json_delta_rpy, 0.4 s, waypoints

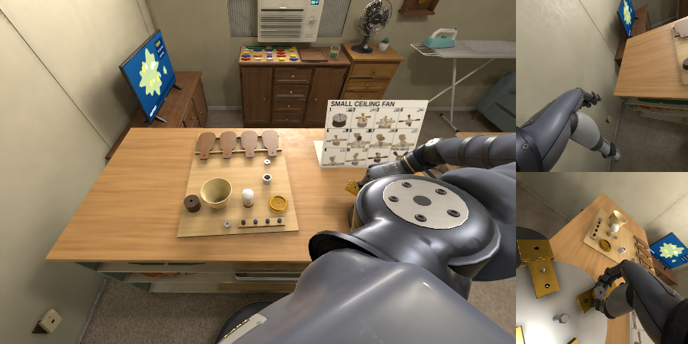R 154 -596 138, 0 0 -100, 72 70 0, 19, tips 12 29 124, 24 63 125, 6 63 126, -10 40 61, -20 39 55. L 380 331 432, 0 0 -100, -100 0 0, 96, tips 15 12 123, 21 -106 124, 4 -106 125, -13 -107 122, -28 -104 102. Base. Head -40 50. Camera 109 -50 715, 49 -41 -77, -64 -77 0

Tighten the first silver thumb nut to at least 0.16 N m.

{"right": {"position": {"x": 0.3, "y": -0.2, "z": 0.3}, "rotation": {"roll": -0.1, "pitch": -0.2, "yaw": -36.7}, "grip": 0.03, "thumb": {"thumb_x": 6.9, "thumb_y": 21.3, "thumb_z": -6.7}, "index": {"index_x": -1.9, "index_y": -8.5, "index_z": -3.0}, "middle": {"middle_x": -0.8, "middle_y": -11.1, "middle_z": -4.0}, "ring": {"ring_x": 0.0, "ring_y": 0.0, "ring_z": -2.9}, "little": {"little_x": 0.0, "little_y": 0.0, "little_z": -2.3}}, "left": {"position": {"x": -0.3, "y": 0.5, "z": -0.1}}, "head": {"pan": 0.1, "tilt": 0.0}}
